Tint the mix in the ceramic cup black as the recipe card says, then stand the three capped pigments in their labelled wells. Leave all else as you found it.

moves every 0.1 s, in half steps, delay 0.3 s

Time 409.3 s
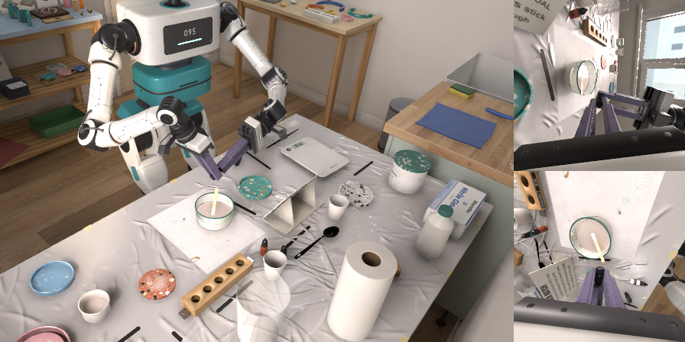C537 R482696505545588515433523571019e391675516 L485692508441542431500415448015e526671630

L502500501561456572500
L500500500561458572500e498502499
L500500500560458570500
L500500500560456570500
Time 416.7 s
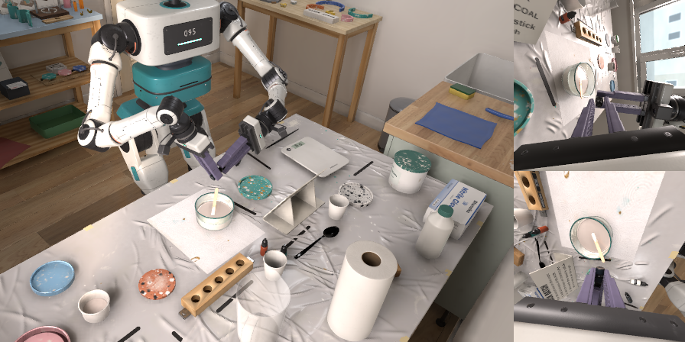C537 R482696505546588514434523571019e390675516 L485692508441542431468409473023e526672630

hold
hold
hold
hold
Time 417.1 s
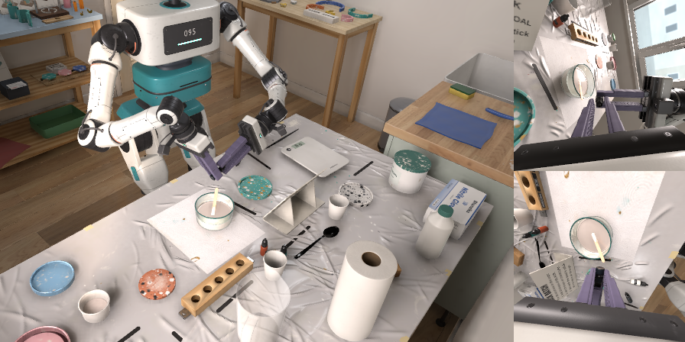C537 R482696505546588514434523571019e390675516 L485692508441542431467409473023e526671630

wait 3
L500500500526480530504
L500500500551462561500
L500500500558458569500
L500500500560458570500
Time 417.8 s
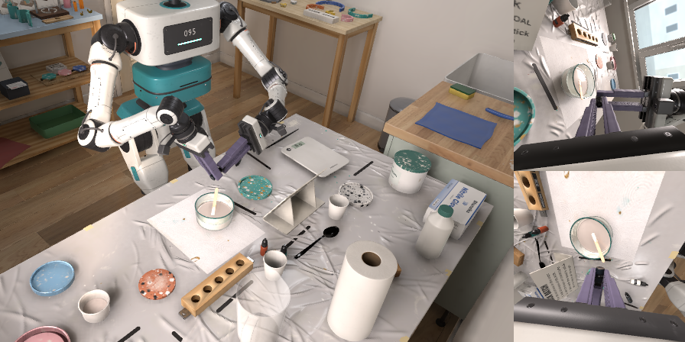C537 R482696505546588514434523571019e390675516 L485692508441542431478409464014e526671630

L500500500559458572500
L500500500559456572500e497504501
L500500500560456570500
L500500500560458570500
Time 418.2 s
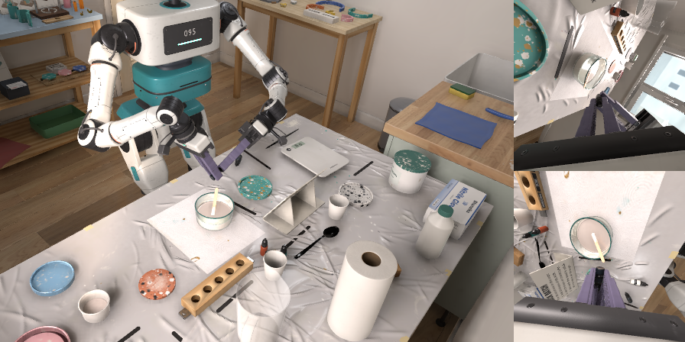C537 R482696505546588514433523571019e390675516 L485692509441542431538439430014e527671630

L500500500559458572500
L500500500559456572500
L500500500560456570500
L500500500560458570500
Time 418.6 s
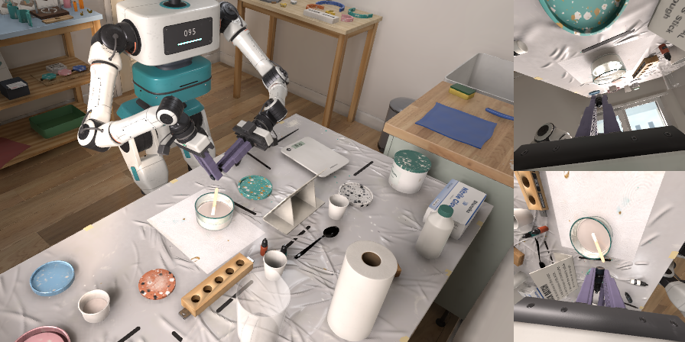C537 R482696505546588514434523571019e390675516 L485692509441542431577505437014e527670630

L500500500559458572500
L500500500559458572500
L500500500560458570500
L500500500562458571500
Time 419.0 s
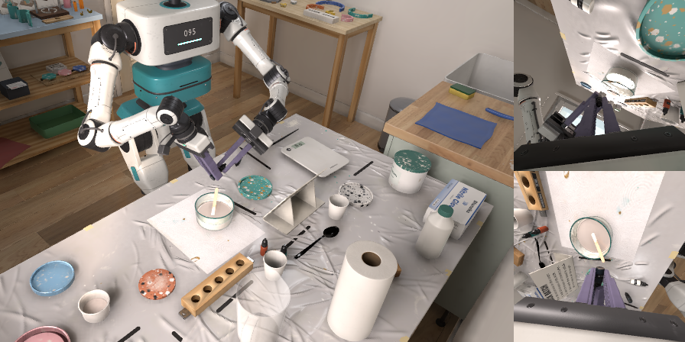C537 R482696505546588514434523571019e390675516 L485692509441541431571568480014e528670630

L500500500562456571500
L500500500560456570500
L500500500560458570500
L500500500559458572500
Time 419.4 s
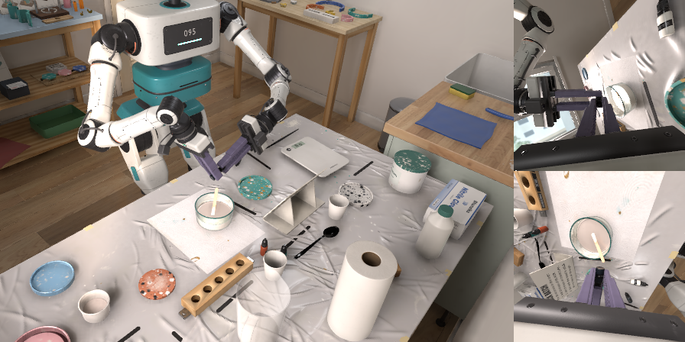C537 R482696505546588514434523571019e391675516 L485692509441542431523591536014e529668630

L500500500559458572500e502498501
L500500500560458570500
L500500500562458571500
L500500500562456571500
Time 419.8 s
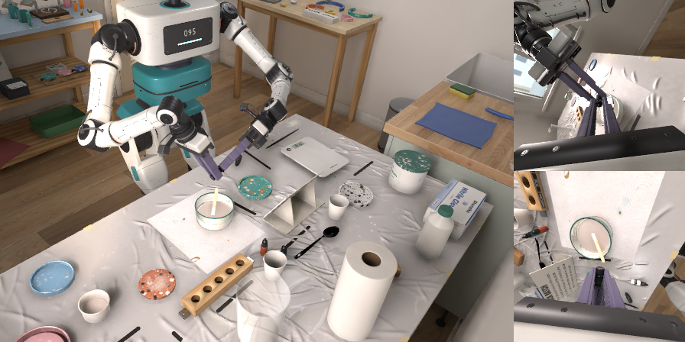C537 R482696505546588514434523571019e391675516 L485692509441541431462561569014e530667630

L500500500560456570500
L500498500559458572500
L498500499559458572500
L500500500556460565500
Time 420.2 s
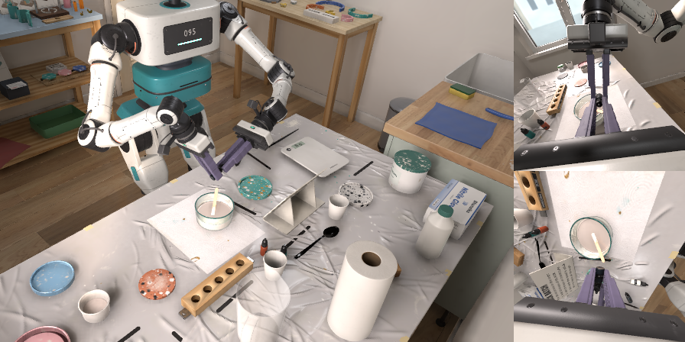C537 R482696505546588514433523571019e391675516 L485692509441542431422495563014e532664630

L499500502534476540500
L500500500511492514500
hold
hold
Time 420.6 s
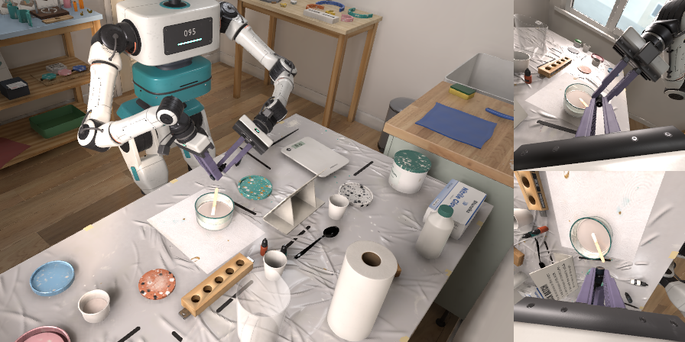C537 R482696505546588514433523571019e390675516 L485692509441542431424442530014e534662630

L503498503
L505494509e501504507
L508494510
L507496508
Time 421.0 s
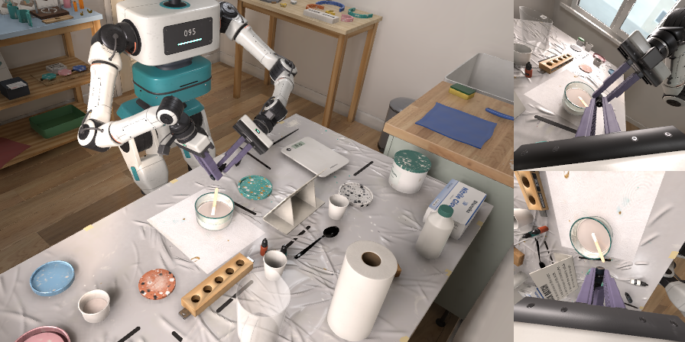C537 R482696505546588514434523571019e390675516 L485692509441542431425441529014e534662630

hold
hold
hold
R500500500500500500509 L509492513500500500509
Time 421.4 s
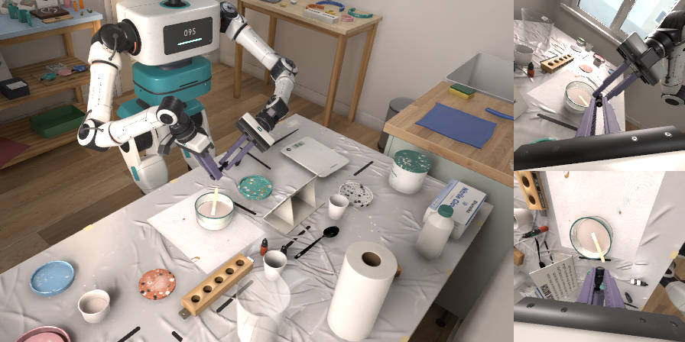C537 R482696505546588514434523571019e390675516 L487691511441542431425441529014e534662632

L521484525
L526482530
R498500495497498501500 L524482529
R486502474487490499500 L519486522
R473502448476480495509 L511492514502502501509
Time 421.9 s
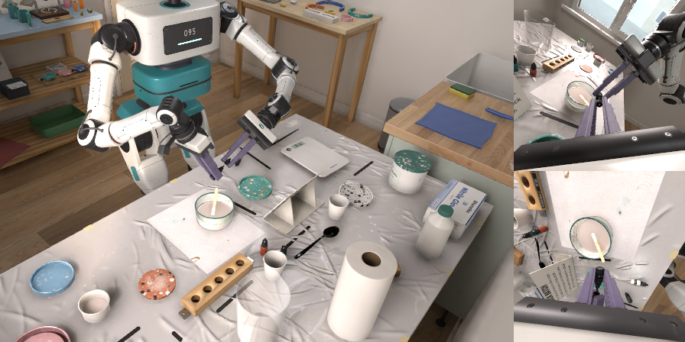C537 R482696505546588514433523571019e390675516 L490688514441542431424441528014e537661637

R464504421466470493500 L504496506
R456506405459464494500 L502498501500500500500
R452506398455462497500
R450504398453462498500
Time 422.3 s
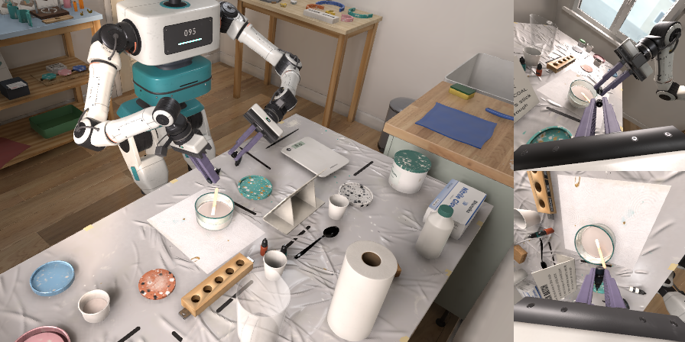C537 R478697497546588508427533560020e384672514 L493686518441542431425441529015e539660640

R450504398452460500500 L500502500
R450506398452462504500e459480499
R450506398453462507500
R452506398452462509500
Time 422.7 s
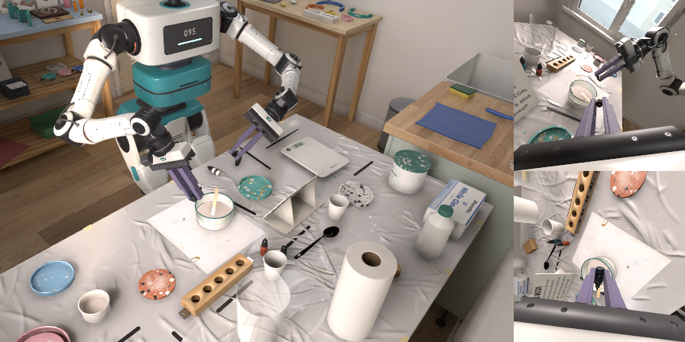C537 R468698474548587492415549521020e372666512 L493686518441542431425441529015e539660640

R450506398451464510500
R450506398452464513500
R450506398451464515500
R450508399452466517500
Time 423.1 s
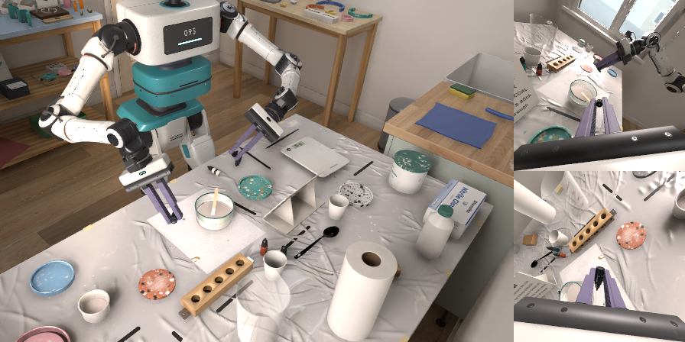C537 R457699451549584475413544478020e365661512 L493686518441542431425441529015e539660640

R450508399453468520500
R452508398452468522500
R451510400451468524500
R451512402453470525500
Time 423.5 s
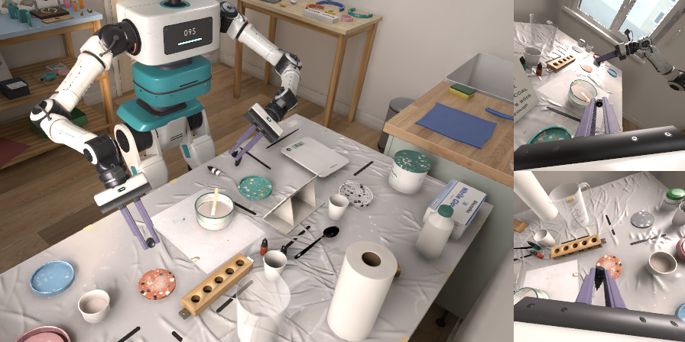C537 R445701429548578459420519443020e363658511 L493686518441542431425441529015e539660640

R456514414460476524500
R467514429466480522500
R479516451475486517500
R487516470483492512500
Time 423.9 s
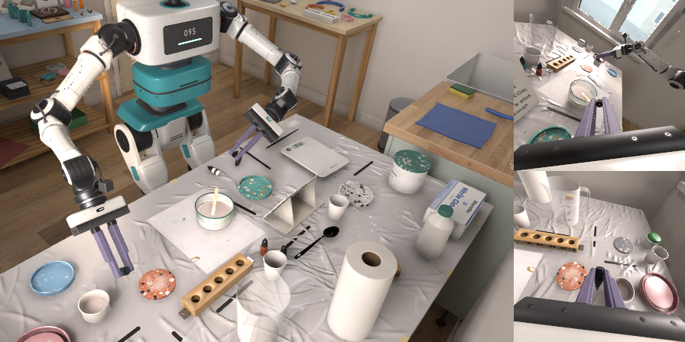C537 R434703407546569444436483425020e366657509 L493686518441542431425441529015e539660640

R497510488491496505500
hold
R500500500500500500500
hold
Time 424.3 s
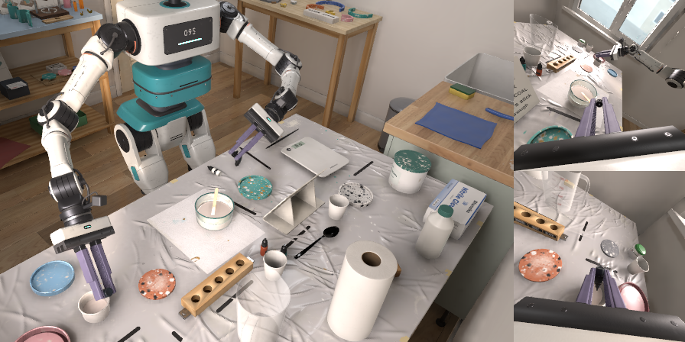C537 R430707397544565437446463424020e370658508 L493686518441542431425441529015e539660640

hold
hold
hold
R502500501500500500505
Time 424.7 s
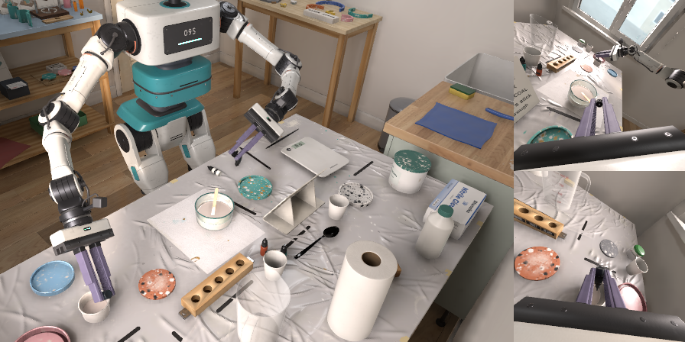C537 R429707397544564437446463424020e370658508 L493686518441542431425441529015e539660640

hold
hold
hold
hold
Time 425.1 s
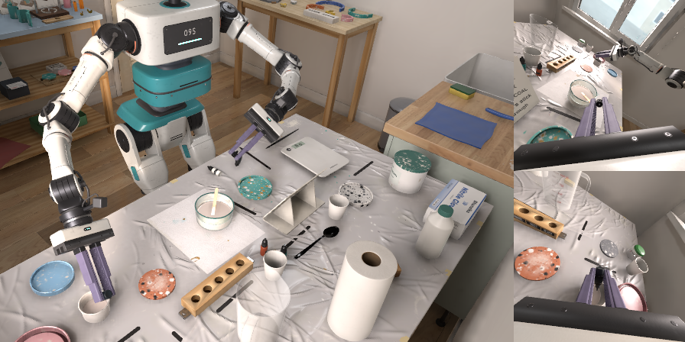C537 R430706397544564437446463424020e370658508 L493686518441542431425441529015e539660640

hold
hold
hold
hold
